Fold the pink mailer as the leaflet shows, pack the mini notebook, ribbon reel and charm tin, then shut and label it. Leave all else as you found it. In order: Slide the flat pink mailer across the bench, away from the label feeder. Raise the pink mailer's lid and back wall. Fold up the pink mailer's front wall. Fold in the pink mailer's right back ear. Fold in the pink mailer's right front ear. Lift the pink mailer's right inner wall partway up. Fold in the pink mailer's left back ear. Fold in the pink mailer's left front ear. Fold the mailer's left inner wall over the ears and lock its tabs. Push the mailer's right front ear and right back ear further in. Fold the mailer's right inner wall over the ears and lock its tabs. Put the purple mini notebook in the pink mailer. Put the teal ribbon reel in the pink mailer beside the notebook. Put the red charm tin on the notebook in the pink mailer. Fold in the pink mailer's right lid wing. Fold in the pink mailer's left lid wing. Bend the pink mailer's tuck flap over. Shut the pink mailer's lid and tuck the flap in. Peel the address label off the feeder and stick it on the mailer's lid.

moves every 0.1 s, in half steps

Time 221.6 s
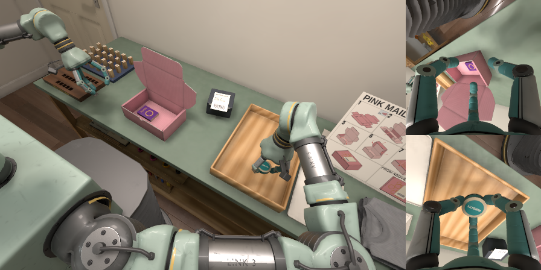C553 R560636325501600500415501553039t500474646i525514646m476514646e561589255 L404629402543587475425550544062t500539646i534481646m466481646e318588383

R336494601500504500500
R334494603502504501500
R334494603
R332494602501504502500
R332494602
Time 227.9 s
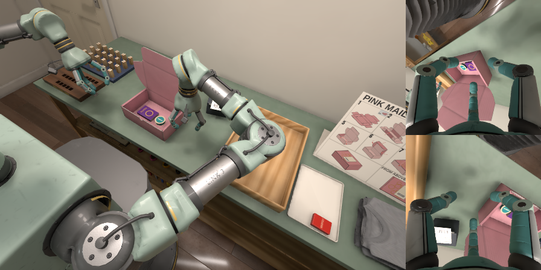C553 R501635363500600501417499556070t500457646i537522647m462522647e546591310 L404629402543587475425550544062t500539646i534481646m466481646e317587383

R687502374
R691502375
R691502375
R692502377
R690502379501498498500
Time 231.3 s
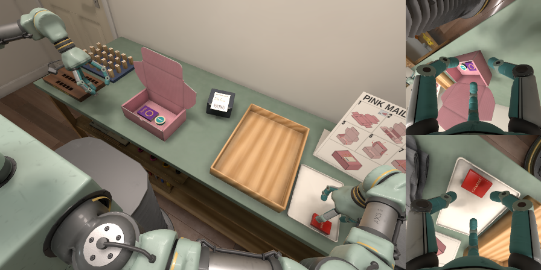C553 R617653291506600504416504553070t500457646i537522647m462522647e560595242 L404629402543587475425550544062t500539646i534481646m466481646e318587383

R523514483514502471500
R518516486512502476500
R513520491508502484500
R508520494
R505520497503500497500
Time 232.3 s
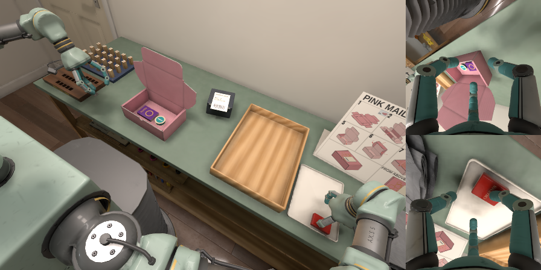C553 R622658290521597511417512555070t500457646i538520646m462522647e559598236 L404629401543587475425550544062t500539646i534481646m466481646e318587383

R507502537
R506500533i500503501
R502486523i500504501
R499474510500500500500
R487470494495500511500i501503501
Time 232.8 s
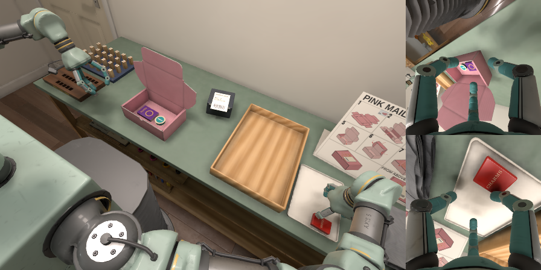C553 R623658296521597511417512555071t500457646i537523647m462522647e560598241 L404629402543587475425550544062t500539646i534481646m466481646e318587383

R474472481488500522500i501500500
R464480474483500533500i500499500
R462484473483500535500
R472488480487500527500
R482492489
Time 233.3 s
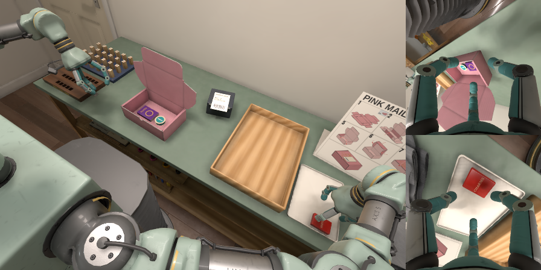C553 R618654292503600502416502554071t500457646i538523647m462522647e561595246 L404629402543587475425550544062t500539646i534481646m466481646e318587383

hold
hold
hold
hold
R504500486504500493500
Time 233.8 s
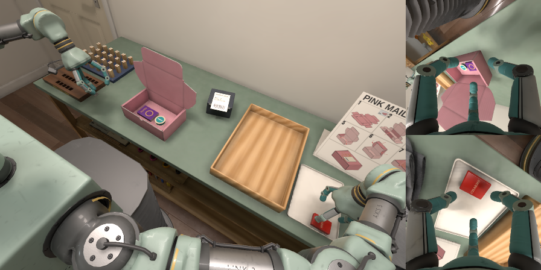C553 R617654291500600500416500554071t500457646i538523647m462522647e561595247 L404629402543587475425550544062t500539646i534481646m466481646e318587383

R507502473508500484500
R511506459513500474500
R512510454514500471500
R511514457513500473500
R509518465512500476500
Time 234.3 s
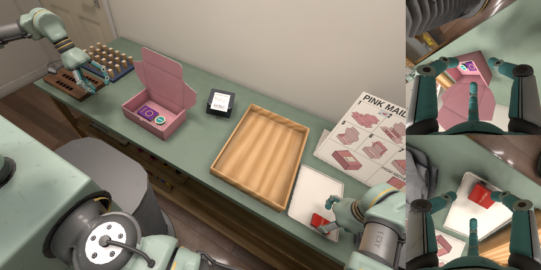C553 R620656284516598508417509555071t500457646i538522647m462522647e558596233 L404629401543587475425550544062t500539646i534481646m466481646e317587383

R506522477508500484500
R504522486
R504516501
R505508512
R508500525
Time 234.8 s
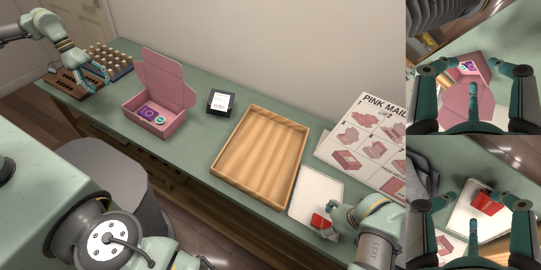C553 R621660283521597511417512555071t500457646i538522647m462522647e557597229 L404629402543587475425550544062t500539646i534481646m466481646e318587383

R510498532
R510496534
R509494529
R504482518
R498472506499500502500
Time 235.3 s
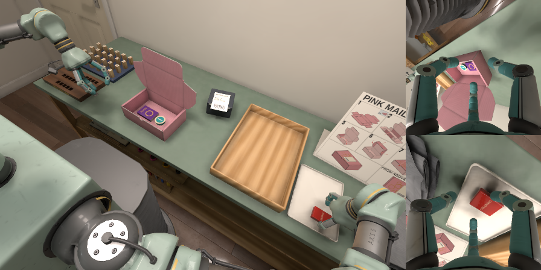C553 R623659288521597511417512555071t500457646i538522647m462522647e558598234 L404629402543587475425550544062t500539646i534481646m466481646e318587383

R487468503495500511500
R477470508488500524500
R471476515483500533500e517480577 Le505500503
R471478517483500535500
R478482513487500527500
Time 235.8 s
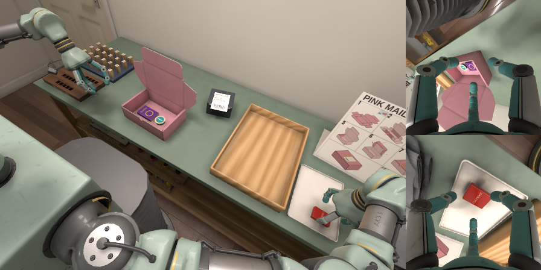C553 R619655290507600503416504554071t500457646i538522647m462522647e560595243 L404629402543587475425550544062t500539646i534481646m466481646e318587383

hold
R492492500
hold
hold
hold
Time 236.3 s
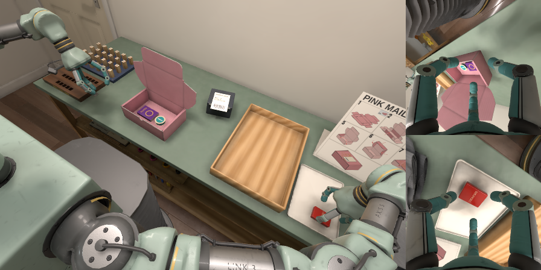C553 R618654291500600500416500554071t500457646i538522647m462522647e561594248 L404629401543587475425550544062t500539646i534481646m466481646e317588383

R499512496500502500500
R498526491500504500500
R498540491500506500500
R498546493500506500500
R497544497
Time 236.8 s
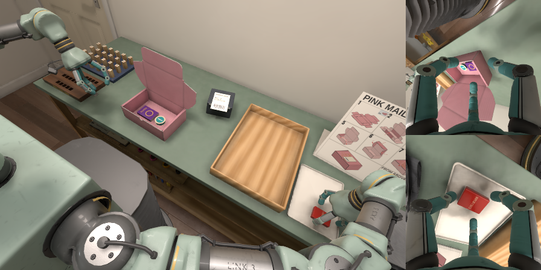C553 R618660290500600500418500557071t500457646i538522647m462522647e561596248 L404629401543587475425550544062t500539646i534481646m466481646e318588383

R499536498
R496522499
R498510499
hold
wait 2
Rt500505500i496497500m504497500
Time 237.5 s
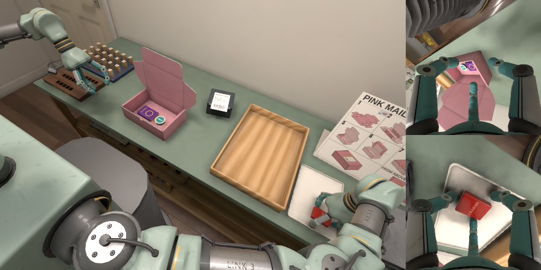C553 R618664290500600500418500557071t500457646i538522647m463522647e561598248 L404629402543587475425550544062t500539646i534481646m466481646e318588383

hold
Rt500505500i496497500m504497500
Rt500505500i495497500m505498500
Rt500505500i495497500m505498500
Rt500505500i495497500m505498500
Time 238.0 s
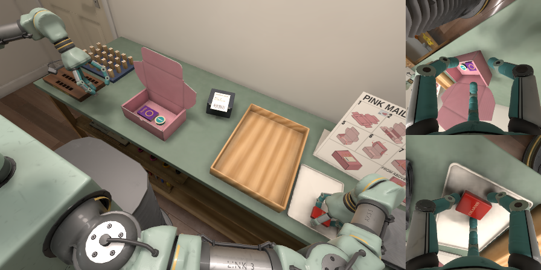C553 R618664290500600500418500557056t500464647i532518647m468518647e561598248 L404629402543587475425550544062t500539646i534481646m466481647e318588383

Rt500505500i495497500m504497500
Rt500505500i495497500m504497500
Rt500501500i498499500m501499500
Rt500504499i493496498m507496498
Rt500508497i488493495m512493495
Rt500511496i485492494m515492494
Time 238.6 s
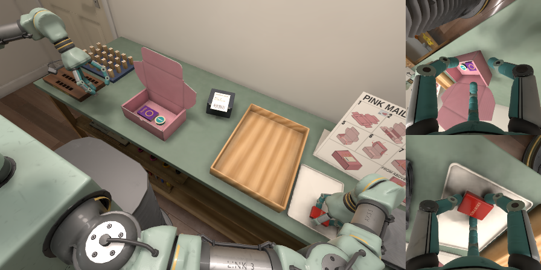C553 R618664290500600500418500557048t500469647i528516647m471516646e561598248 L404629402543587475425550544062t500539646i534481646m466481647e318588383

hold
hold
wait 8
R499486498
R499468498
R497446497
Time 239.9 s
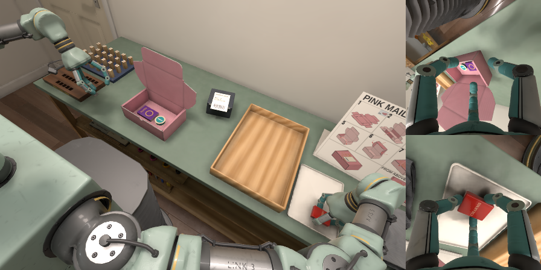C553 R618663290500600500418500557047t500469646i528515646m472516646e561598248 L404629402543587475425550544062t500539646i534481646m466481646e318588383

R496432499
R496436499
R498456499
R498476499i486494495m514494495
hold
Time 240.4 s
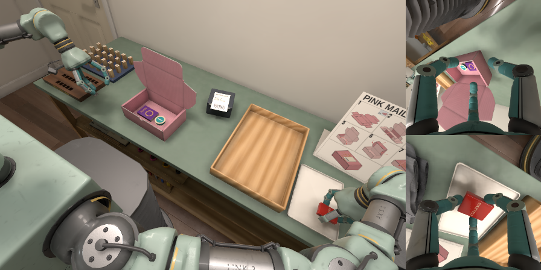C553 R618653290500600500418500557047t500470646i528515646m472516646e561594248 L404629402543587475425550544062t500539646i534481646m466481646e318588383

hold
hold
R494460500
R486426505
R466406518
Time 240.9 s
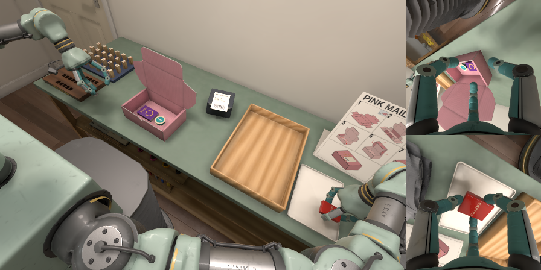C553 R617647290500600500418500557047t500470646i528516646m472516646e561592247 L404629402543587475425550544062t500539646i534481646m466481646e318588383

R441412534
R411436553
R389460568
R372478578
R360488583
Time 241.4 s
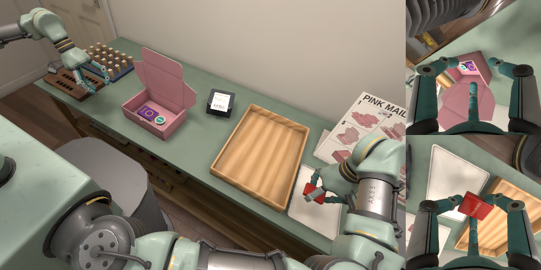C553 R598637302500600500418500557047t500470646i528516646m472516646e560589243 L404629402543587475425550544062t500539646i534481646m466481646e318588383

R352492589
R347494592
R342494595
R338494596
R333494598e506496588
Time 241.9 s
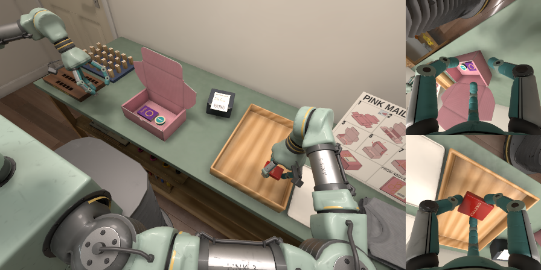C553 R568636321501600500418501557047t500470646i528516646m472516646e561589250 L404629402543587475425550544062t500539646i534481646m466481646e318588383

R331494600502498501500
R330494602
R328494603
R327494605
R325494605i485494495m515494495
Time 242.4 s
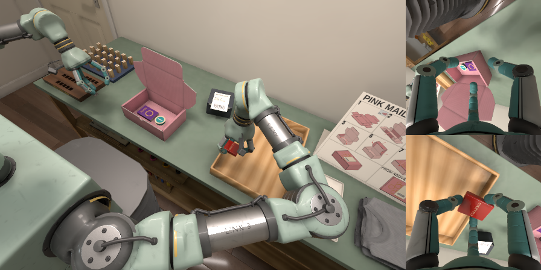C553 R538636339501600500417501556047t500470646i528516646m472516646e560589274 L404629402543587475425550544062t500539646i534481646m466481646e318588383

R325494605499500502500
R327492605
R329494606
R331494606
R334496605
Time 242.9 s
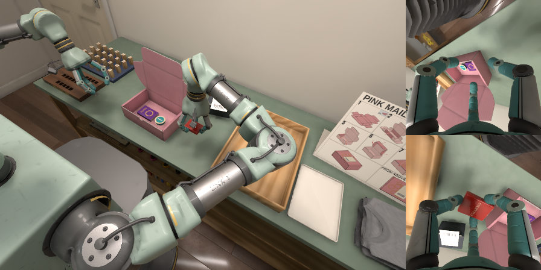C553 R501635363500600499417501556047t500470646i527516646m472516646e547589307 L404629402543587475425550544062t500539646i534481646m466481646e317588383

R335496605
R342498605
R348498605
R356498607
R364500607
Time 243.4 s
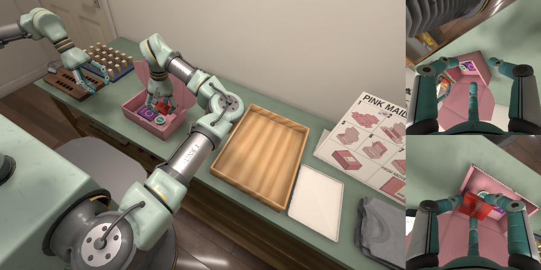C553 R470635385500600499417501556047t500470646i527516646m472516646e522588334 L404629402543587475425550544062t500539646i534481646m466481646e317587383

R373508605
R385522598
R414554576
R442586553
R472606528
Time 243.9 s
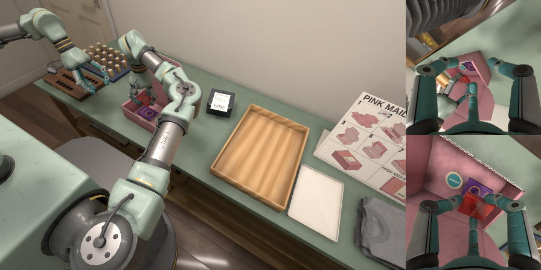C553 R451644401500600499417501556047t500470646i527516646m472516646e496591346 L404629402543587475425550544062t500539646i534481646m466481646e318587383

R489608511
R498590501
R499568498
R499540496
R501520496
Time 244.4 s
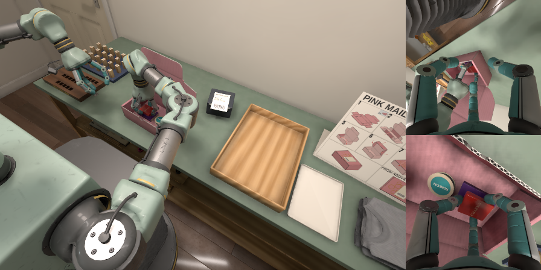C553 R450660402500600499417500556047t500470646i527516646m472516646e493602347 L404629402543587475425550544062t500539646i534481646m466481646e318587383

hold
hold
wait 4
R502496494
R503496495t500508497i485495495m516495495
hold
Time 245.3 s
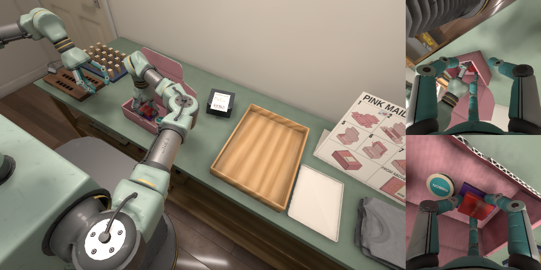C553 R450661402500600500417500556047t500470646i527516646m472517646e494603347 L404629402543587475425550544062t500539646i534481646m466481646e318587383

hold
hold
Rt500506499i488496497m511496497 Lt500505500i504498500m496497500
Rt500502499i496498499m504498499 Lt500511500i510494500m490494500
Rt500499500i501500500m499500500
Rt500498500i502501500m498501500
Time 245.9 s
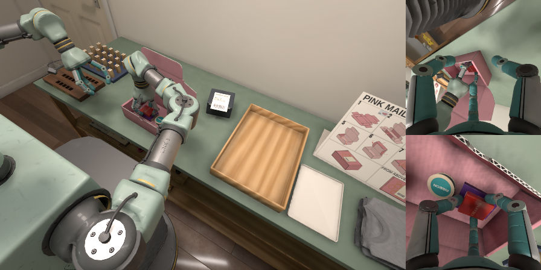C553 R450661402500600500417500556049t500469646i529517647m471517646e494603347 L404629402543587475425550544079t500548647i541476646m459476647e318587383

Rt500497500i502502500m498502500
Rt500496500i503502500m497502500 Lt500501500
Rt500487501i510506500m490505500
Rt500484501i513507500m488506500
Rm490505500
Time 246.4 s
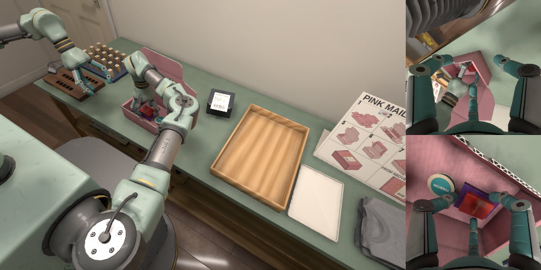C553 R450661402500600500417500556071t500457647i538522647m462522647e494603347 L404629402543587475425550544084t500550647i543475646m456475646e318587383

Rt500493500
hold
hold
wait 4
R501492496
R501460496
